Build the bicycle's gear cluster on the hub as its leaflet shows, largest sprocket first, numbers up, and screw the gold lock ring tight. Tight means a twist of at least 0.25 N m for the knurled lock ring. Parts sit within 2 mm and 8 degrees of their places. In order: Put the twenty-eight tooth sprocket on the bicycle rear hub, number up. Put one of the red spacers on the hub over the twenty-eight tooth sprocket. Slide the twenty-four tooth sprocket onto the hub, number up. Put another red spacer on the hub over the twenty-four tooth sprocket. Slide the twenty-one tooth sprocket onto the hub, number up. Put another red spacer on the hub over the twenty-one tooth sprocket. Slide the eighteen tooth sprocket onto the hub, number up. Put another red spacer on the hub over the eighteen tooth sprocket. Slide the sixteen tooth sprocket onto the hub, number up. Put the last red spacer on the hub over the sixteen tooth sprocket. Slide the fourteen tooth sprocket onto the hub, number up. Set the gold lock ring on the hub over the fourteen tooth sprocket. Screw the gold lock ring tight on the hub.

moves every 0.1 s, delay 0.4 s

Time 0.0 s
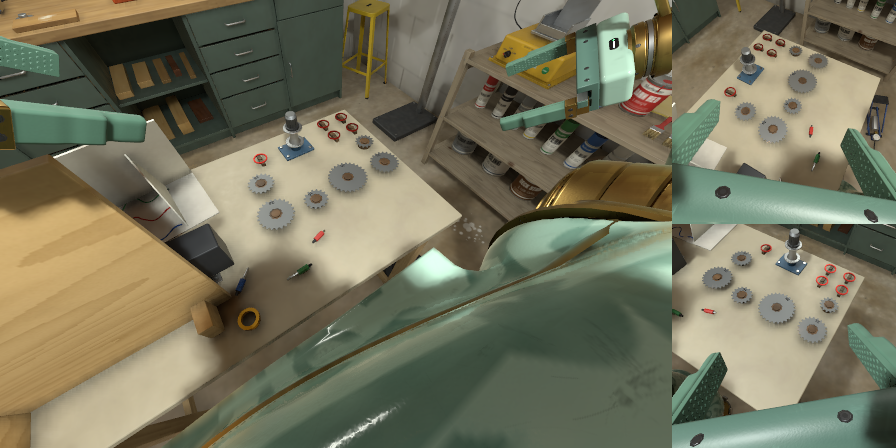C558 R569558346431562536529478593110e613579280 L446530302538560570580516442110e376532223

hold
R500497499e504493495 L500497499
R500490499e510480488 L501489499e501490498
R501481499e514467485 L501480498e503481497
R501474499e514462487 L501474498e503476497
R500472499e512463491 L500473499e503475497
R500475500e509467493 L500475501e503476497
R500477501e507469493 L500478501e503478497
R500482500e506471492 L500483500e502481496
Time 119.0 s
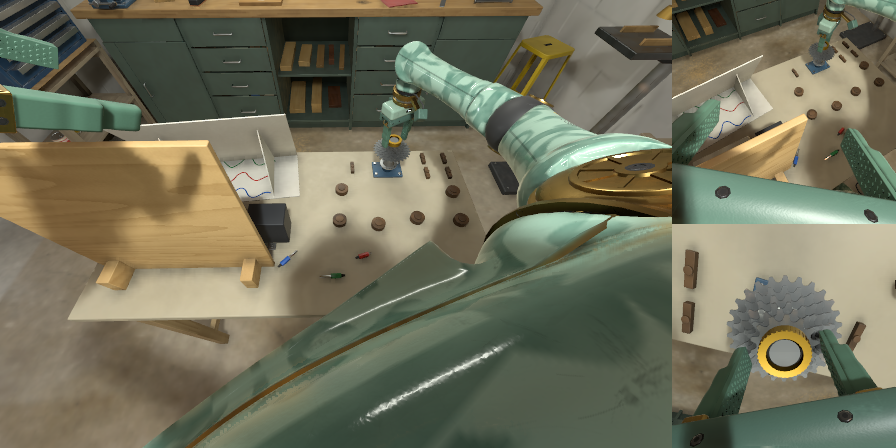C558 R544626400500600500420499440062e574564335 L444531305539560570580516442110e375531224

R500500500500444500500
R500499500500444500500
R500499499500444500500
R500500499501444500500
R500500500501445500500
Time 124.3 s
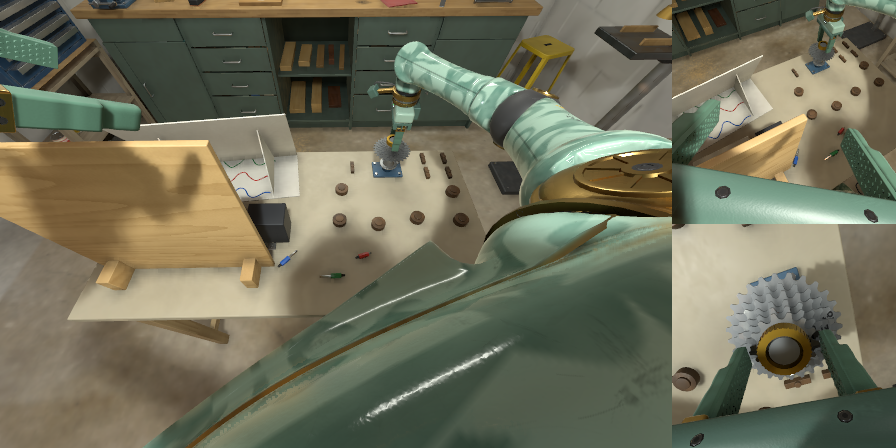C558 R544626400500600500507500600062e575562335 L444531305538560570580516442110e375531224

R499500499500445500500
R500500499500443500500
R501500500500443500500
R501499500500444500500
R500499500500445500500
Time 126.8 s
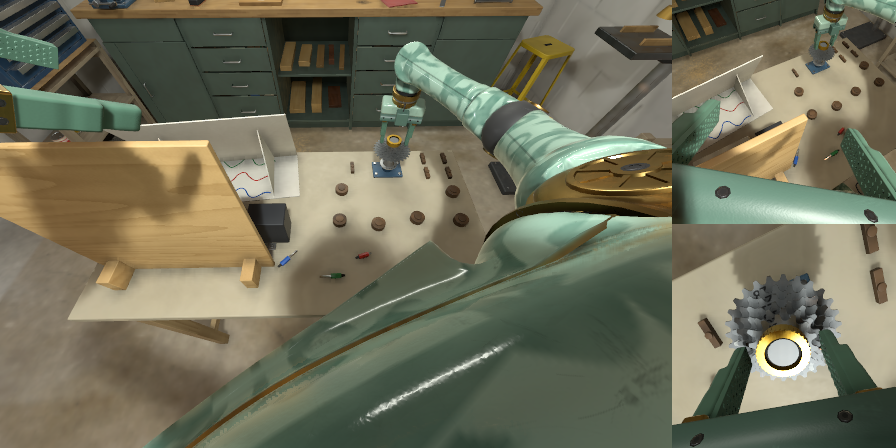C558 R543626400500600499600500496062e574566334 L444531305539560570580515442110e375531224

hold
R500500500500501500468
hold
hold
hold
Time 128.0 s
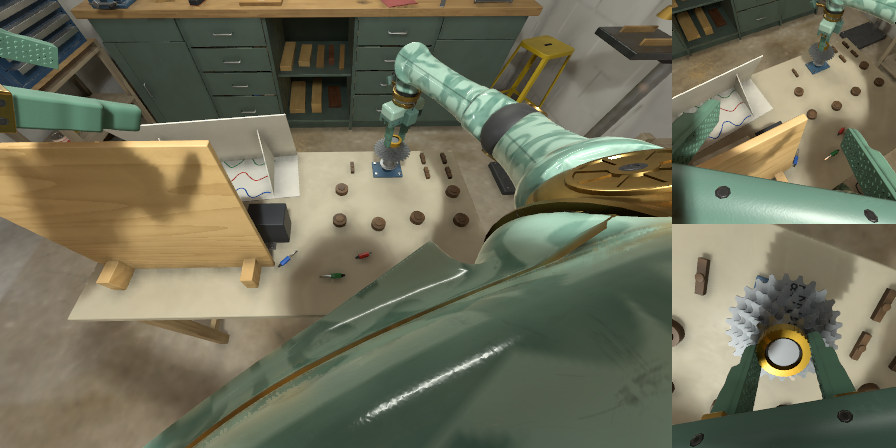C558 R544627400500600500585500553043e573567334 L444531305539560570580516442110e375531224

R501499500500555500500
R501499500500556500500
R501499500500556500500
R502499500500555500500
R502499500500556500500
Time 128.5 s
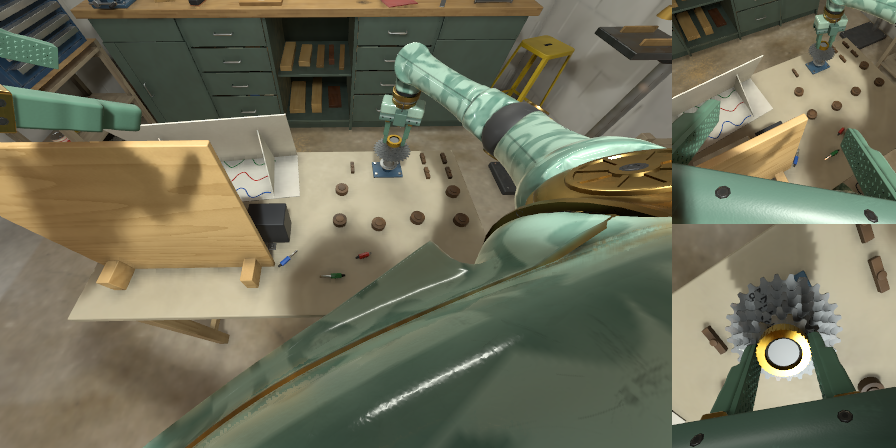C558 R543627400500600500594500465043e574566334 L444531305539560570580515442110e375531224

R502499499500556500500e503495502
R502499499500555500500
R502499499500556500500
R502499499499556500500
R502499499499556500500
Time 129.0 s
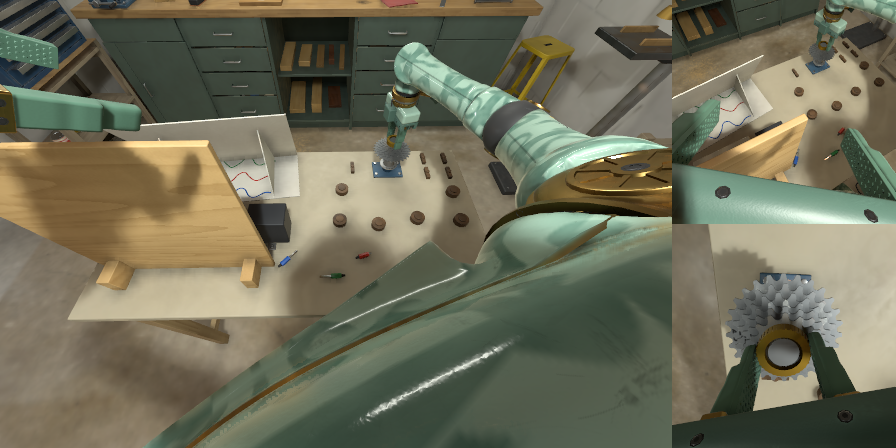C558 R543627400500600500529500404043e574566334 L444531305539560570580515442110e375531224

R502499498499554500500
R502499498499544500500
R501499498499533500500
R501499498500528500500
R501499499500526500500
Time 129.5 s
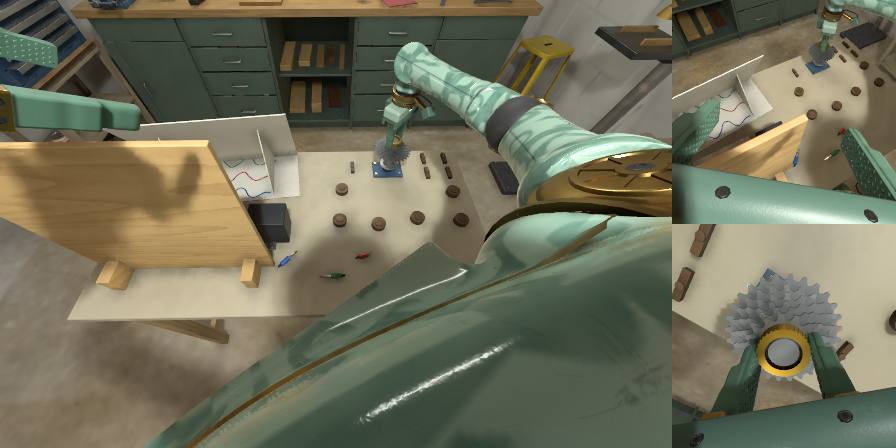C558 R543627400500600500427500432043e575564335 L444531305539560570580515442110e375531224

R501499500500526500500
R501499500500526500500
R501499500500527500500
R501499500500526500500
R501499500500519500500
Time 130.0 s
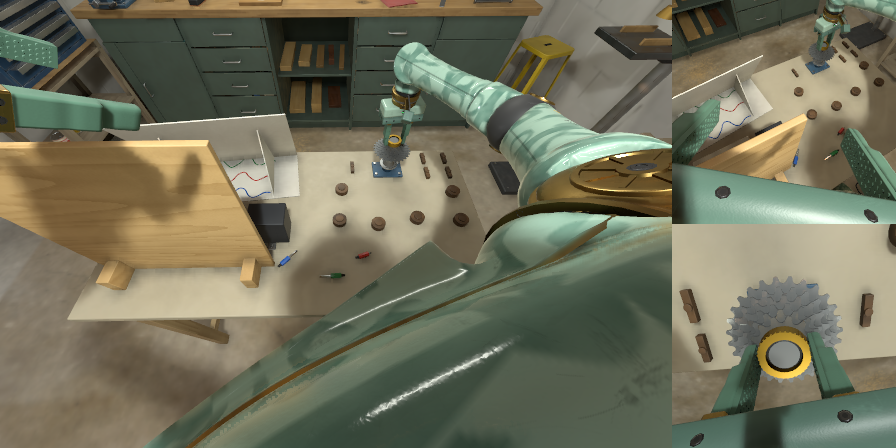C558 R543626400500600500401500488042e575564335 L444531305539560570580516442110e375531224

R501499500500513500500
R501499500500510500500
R501499500500510500500
R500499500500500500500
hold
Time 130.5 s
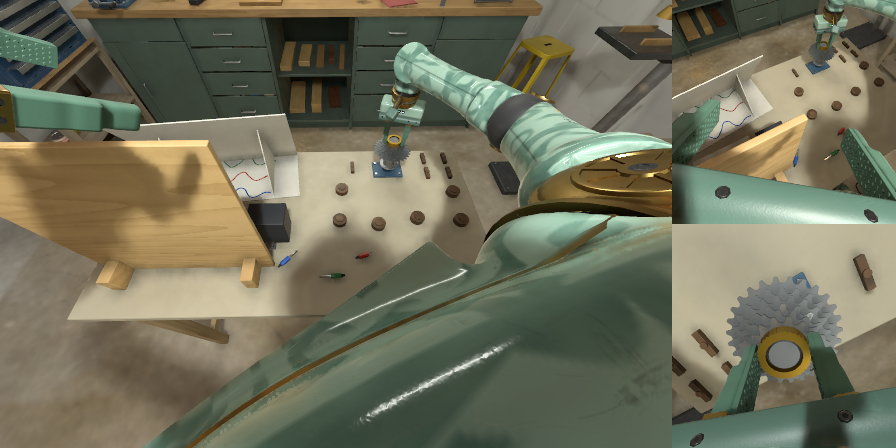C558 R543626400500600500405500531042e575563335 L444531305539560570580515442110e375531224

hold
hold
hold
R501499499500506500500
R501499499500514500500
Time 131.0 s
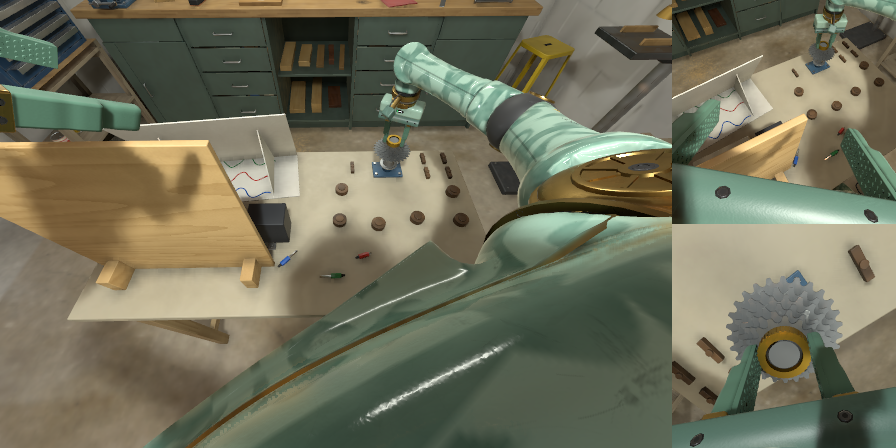C558 R543626400500600499408500538042e574563335 L444531305539560570580516442110e375531224

R500499499500519500500
R500499500500519500500
R500499500500513500500
hold
hold
hold
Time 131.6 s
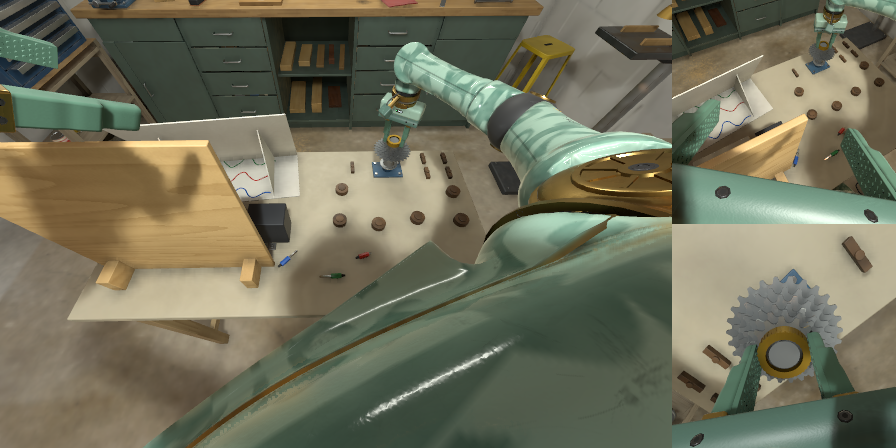C558 R543626400500600499414500551042e575563335 L444531305539560570580515442110e375531224

hold
R501499499
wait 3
R501498499500503500533
R501496499500505500500
R500485498
R500473496
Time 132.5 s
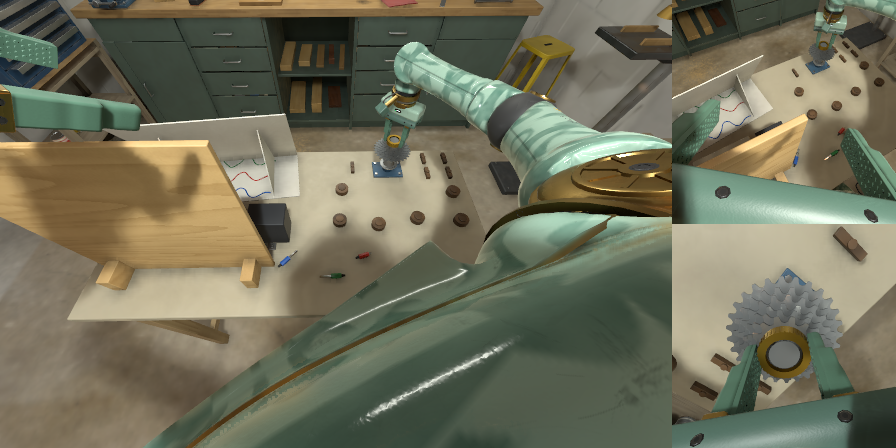C558 R543626400500600499420500560042e575563335 L444531305539560570580515442110e375531224

R500463487
R500459478
R501463470
R501469467
R501478470
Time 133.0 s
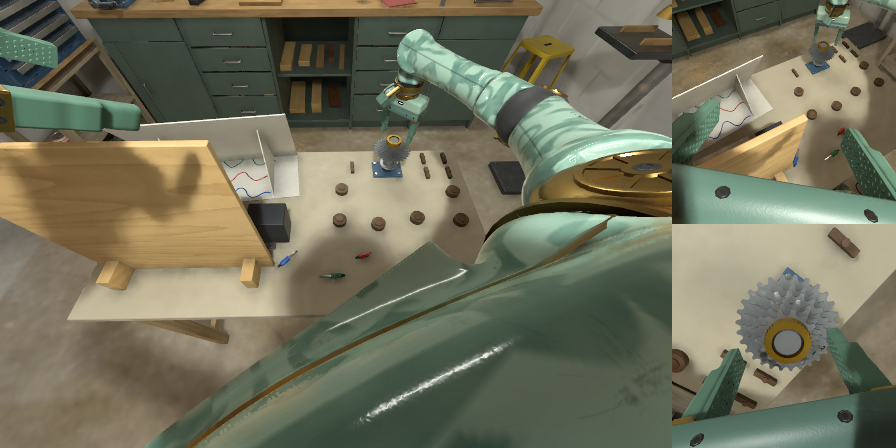C558 R544621399500600500423500563075e577561335 L444531305539560570580515442110e375531224

R501484478499500500500
R500492488
hold
hold
hold
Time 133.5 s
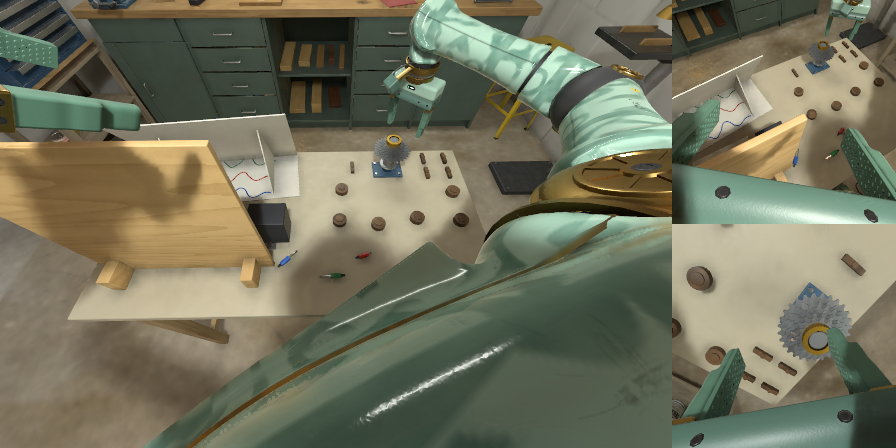C558 R544603384500600500423500563075e591551330 L444531305539560570580515442110e375531224

hold
hold
hold
hold
hold
